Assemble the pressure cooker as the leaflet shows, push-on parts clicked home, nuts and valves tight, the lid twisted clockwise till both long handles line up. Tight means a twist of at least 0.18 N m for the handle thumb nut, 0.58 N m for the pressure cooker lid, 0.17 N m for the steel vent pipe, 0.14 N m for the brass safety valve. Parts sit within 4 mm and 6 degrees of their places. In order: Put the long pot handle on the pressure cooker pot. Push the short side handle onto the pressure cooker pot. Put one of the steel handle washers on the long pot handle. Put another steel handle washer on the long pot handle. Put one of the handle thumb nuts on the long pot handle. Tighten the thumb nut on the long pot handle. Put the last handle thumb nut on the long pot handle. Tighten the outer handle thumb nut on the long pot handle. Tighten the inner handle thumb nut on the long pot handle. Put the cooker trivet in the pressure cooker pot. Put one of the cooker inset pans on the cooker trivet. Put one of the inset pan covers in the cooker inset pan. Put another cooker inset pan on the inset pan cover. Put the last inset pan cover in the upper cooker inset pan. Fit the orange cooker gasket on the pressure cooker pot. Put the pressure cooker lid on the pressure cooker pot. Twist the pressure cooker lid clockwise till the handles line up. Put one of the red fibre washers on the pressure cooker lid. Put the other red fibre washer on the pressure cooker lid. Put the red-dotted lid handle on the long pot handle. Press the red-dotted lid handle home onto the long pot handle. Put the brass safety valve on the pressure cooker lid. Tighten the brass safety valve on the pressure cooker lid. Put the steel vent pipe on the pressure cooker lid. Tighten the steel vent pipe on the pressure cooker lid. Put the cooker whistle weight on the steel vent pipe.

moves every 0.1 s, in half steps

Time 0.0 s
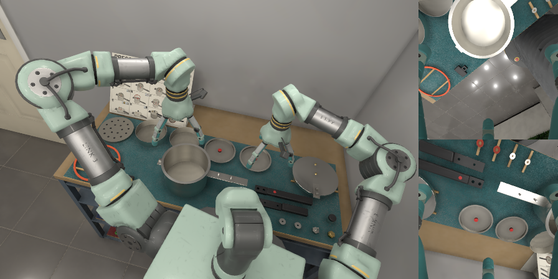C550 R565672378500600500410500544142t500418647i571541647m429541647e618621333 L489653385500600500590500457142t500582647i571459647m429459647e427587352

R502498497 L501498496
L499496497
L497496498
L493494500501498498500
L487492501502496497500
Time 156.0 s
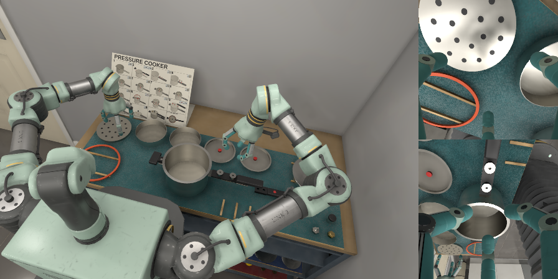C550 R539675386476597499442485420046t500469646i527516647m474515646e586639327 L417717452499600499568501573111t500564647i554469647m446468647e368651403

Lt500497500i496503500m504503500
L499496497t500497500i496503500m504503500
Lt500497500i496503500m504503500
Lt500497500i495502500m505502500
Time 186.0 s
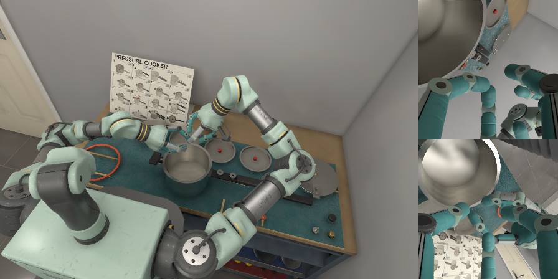C550 R502670395450587497414450495042t500467648i523513647m477513647e573649349 L494686395586551505520457588009t500527646i505500635m495500635e380686400

Lt500531498i509495509m491494509
Rt500504499 Lt500524500i510491511m490491511
Lt500502498i500499503
Lt500495499i496502500m504502500
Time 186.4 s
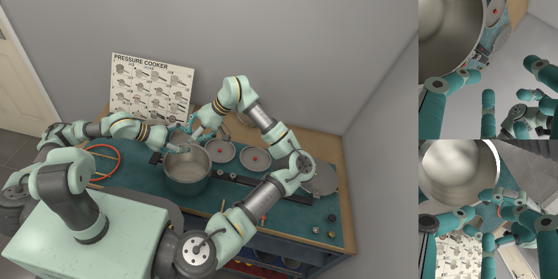C550 R502670395450586497414450495038t500472647i523513647m477513647e573649349 L494686395586550505520457588046t500556647i516491647m483491646e380686400

Li495503500m504502500
Lt500496500i495503500m504502500
Lt500495500i495503500m504502500
Lt500495500i495503500m504502500
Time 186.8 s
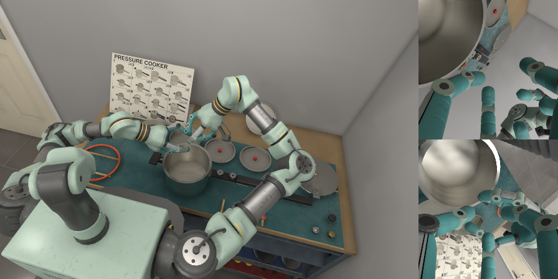C550 R502670395450586497414450495038t500472647i523513647m477513647e573649349 L494686395586550505520457588035t500551647i510494647m488493647e380686400

Lt500495500i495503500m504502500
Lt500495500i495503500m504502500
Lt500495500i495503499m504503500
Lt500495500m504503500
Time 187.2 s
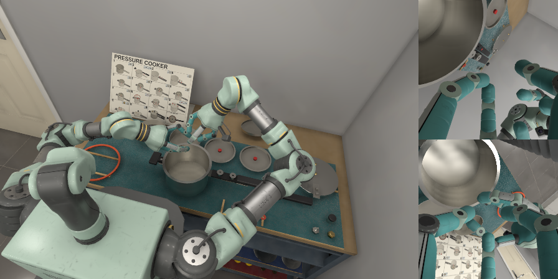C550 R502670395450586497414450495038t500472647i523513647m477513647e573649349 L494686395586550505520457588024t500545647i506497647m492496647e380686400

Lt500495500m505503500
Lt500495500
Lt500495500
Lt500495500
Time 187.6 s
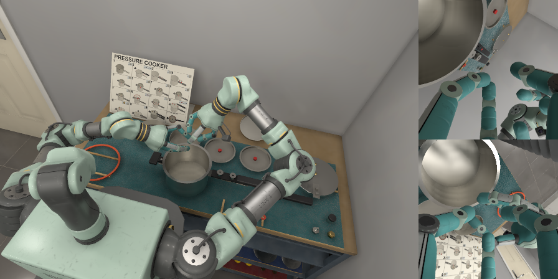C550 R502670395450586497414450495038t500472647i523513647m477513647e573649349 L494686395586550505520457588019t500539647i506498647m493497648e380686400

Lt500495500i497500499
Lt500495500
Lt500495500
Lt500495500i497500499
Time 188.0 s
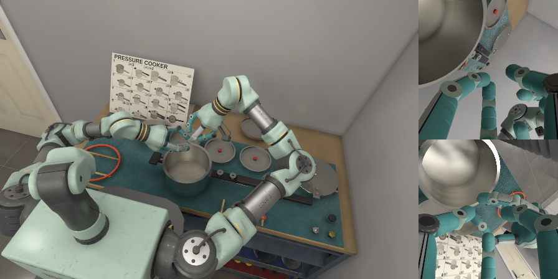C550 R502670395450586497414450495038t500472647i523513647m477513647e573649349 L494686395586550505520457588015t500532647i507498648m493497648e380686400

Lt500495500
Lt500495500
Lt500495500
Lt500495500
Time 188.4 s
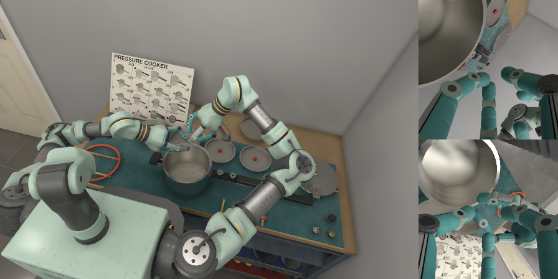C550 R502670395450586497414450495038t500472647i523513647m477513647e573649349 L494686395586550505520457588011t500526647i507498648m493497648e380686400

Lt500495500
Lt500495500
Lt500495500
Lt500495500
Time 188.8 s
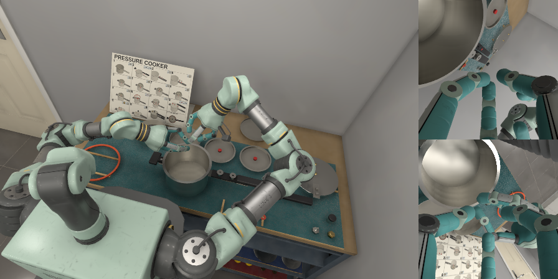C550 R502670395450586497414450495038t500472647i523513647m477513647e573649349 L494686395586550505520457588007t500520647i507498648m493497648e380686400

Lt500495500
Lt500495500
Lt500495500
Lt500495500
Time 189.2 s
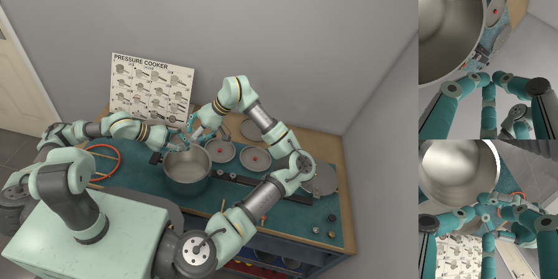C550 R502670395450586497414450495038t500472647i523513647m477513647e573649349 L494686395586550505520457588003t500514647i507498648m493497648e380686400

Lt500495500
Lt500495500
Lt500495500
Lt500494500
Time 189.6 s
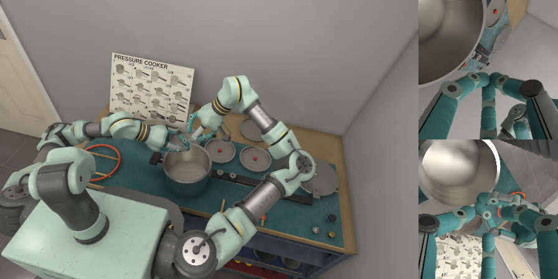C550 R502670395450586497414450495038t500472647i523513647m477513647e573649349 L494686395586550505520457588000t500509647i507497648m494497648e380686400

Lt500495497i492504495m508504495
R499494497 L497496498t500497497i493503496m507504495
R508482498 L485488497499500504500t500504499i500499498m499500498
R520464499 L469478496499500509500t500515500i513492500m487492499
